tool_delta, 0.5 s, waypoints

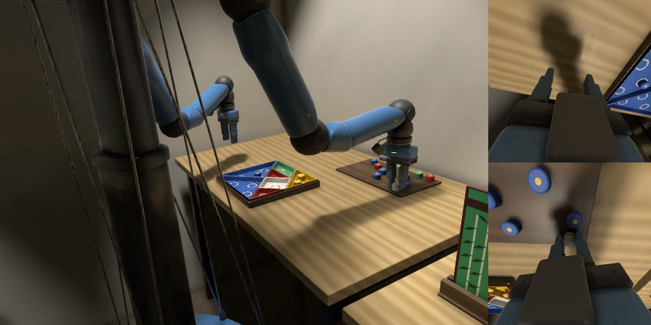R 432 454 991, 0 100 0, 62 0 -78, 25. L -95 376 1414, 0 100 0, 52 0 -85, 60. Base. Camera 485, -3 33 94, 100 9 0

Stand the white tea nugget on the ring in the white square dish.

R483474460500500499498 L499500501 B500500500
